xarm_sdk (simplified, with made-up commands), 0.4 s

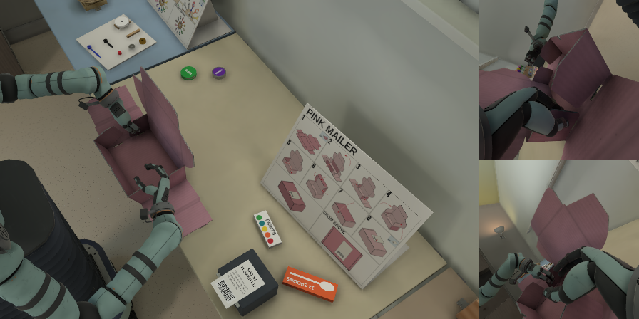R 437 -102 108, -33 94 -7, 93 33 15, 31, tips 12 18 105, 18 61 105, 3 61 105. L 496 110 35, 34 -6 -94, -5 99 -9, 0, tips 13 -34 103, 18 -43 105, 2 -44 105. Base. Camera 289 -826 1207, 30 47 -83, 84 -54 0
right.set_servo_cartesian([436.9, -102.4, 108.0, 114.4, -80.6, 175.0])
right.set_gripper_position(327)
right.move_thumb(12.2, 17.8, 104.8)
right.move_index(17.7, 61.3, 105.1)
right.move_middle(3.3, 61.4, 105.2)
left.set_servo_cartesian([495.8, 110.0, 35.1, -174.7, 19.4, -175.2])
left.set_gripper_position(0)
left.move_thumb(12.7, -34.1, 103.3)
left.move_index(17.8, -43.1, 104.9)
left.move_middle(2.2, -43.9, 104.9)
base.move(0.0, 0.0, 0.0)

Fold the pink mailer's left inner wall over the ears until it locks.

right.set_servo_cartesian([436.3, -104.0, 106.8, 96.3, -82.7, 192.0])
right.set_gripper_position(332)
right.move_thumb(12.2, 17.4, 104.8)
right.move_index(17.6, 61.3, 105.4)
right.move_middle(3.2, 61.3, 105.0)
left.set_servo_cartesian([495.9, 110.6, 31.6, -174.8, 19.1, -175.1])
left.move_thumb(19.5, -61.6, 87.5)
left.move_index(16.0, -24.5, 94.7)
left.move_middle(4.4, -32.0, 98.0)
